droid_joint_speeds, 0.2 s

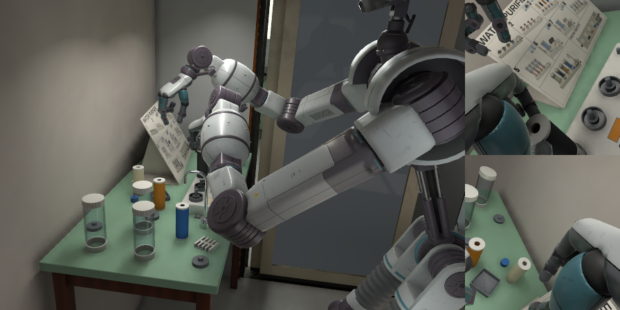R joints 65 45 -21 96 70 -86 -17, 761 -324 274, 0 0 -100, 73 68 0, 17, tips 21 32 153, 23 84 155, 9 54 92. L joints 69 3 -59 103 23 -92 39, 628 -251 174, 0 -1 -100, -86 51 0, 18, tips 25 -32 133, 26 -84 135, 9 -56 78. Torso joints 497. Base. Camera 315 1028 663, 15 -93 -34, -98 -18 6

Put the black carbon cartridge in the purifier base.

[0.00, 0.00, 0.00, 0.00, 0.00, 0.00, 0.00, 0.86, 0.000, 0.000, 0.000, 0.000, 0.000, 0.000, 0.000, 0.000, 0.000, -0.03, 0.01, -0.04, 0.01, -0.10, 0.03, 0.04, 0.98, 0.000, 0.000, 0.000, 0.000, 0.000, 0.000, 0.000, 0.000, 0.000, 0.000, 0.000, 0.000, 0.00]
